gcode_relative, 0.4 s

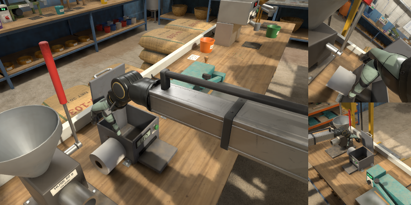R 894 -44 915, 1 0 -100, 100 0 1, 96, tips 15 -12 123, 21 104 125, 4 106 125, -13 106 122. Camera 450 292 1407, 46 -66 -59, -82 -57 -1

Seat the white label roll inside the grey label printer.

G91 G1 X2.8 Y9.5 Z-18.3 A0.1 B0.6 C0.0 S96.0
